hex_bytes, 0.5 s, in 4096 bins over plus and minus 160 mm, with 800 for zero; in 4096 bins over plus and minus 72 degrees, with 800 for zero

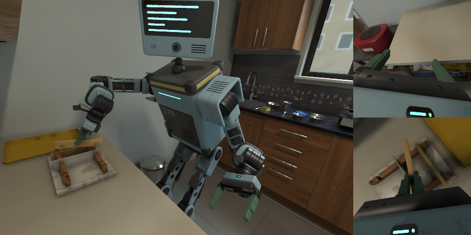R -427 377 704, -52 84 -16, -31 -1 95, 11. L 184 410 393, -56 41 -72, -58 42 69, 110. Base. Camera 1300, 2 31 95, 100 -7 0

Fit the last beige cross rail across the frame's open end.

6D4361783927806633FEE800800800800800800000800800800
